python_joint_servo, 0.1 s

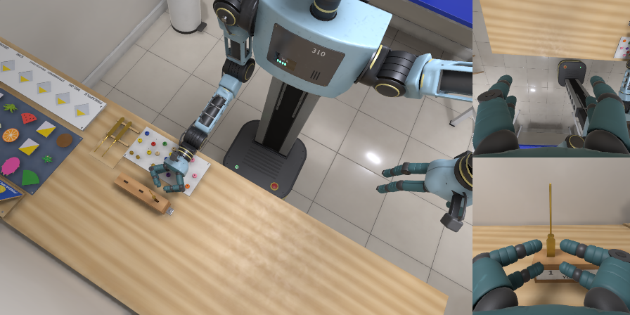R joints -10 -6 3 90 -13 4 97, 568 -233 88, 99 -5 -9, -5 -100 0, 21, tips 19 -19 109, 19 18 109, -19 19 109, -19 -18 109. L joints 164 52 -137 89 128 -110 116, 404 342 528, 0 0 -100, 0 -100 0, 112, tips 19 66 131, 19 -66 131, -19 -66 131, -19 66 131. Torso joints 780. Base. Camera 716 68 1078, -36 -12 -93, -47 88 6
right.servo_j([-0.169, -0.112, 0.061, 1.578, -0.225, 0.077, 1.691])
right.gripper.move(0.021)
right.move_thumb(0.019, -0.019, 0.109)
right.move_index(0.019, 0.018, 0.109)
right.move_middle(-0.019, 0.019, 0.109)
right.move_ring(-0.019, -0.018, 0.109)
left.servo_j([2.868, 0.916, -2.385, 1.554, 2.237, -1.915, 2.018])
left.gripper.move(0.112)
left.move_thumb(0.019, 0.066, 0.131)
left.move_index(0.019, -0.066, 0.131)
left.move_middle(-0.019, -0.066, 0.131)
left.move_ring(-0.019, 0.066, 0.131)
torso.move(0.780)
base.move(0.000, 0.000, 0.000)

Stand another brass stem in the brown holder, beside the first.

right.servo_j([-0.250, -0.064, 0.004, 1.765, -0.225, -0.215, 1.737])
right.gripper.move(0.020)
right.move_index(0.019, 0.018, 0.108)
left.servo_j([2.865, 0.914, -2.385, 1.552, 2.237, -1.913, 2.016])
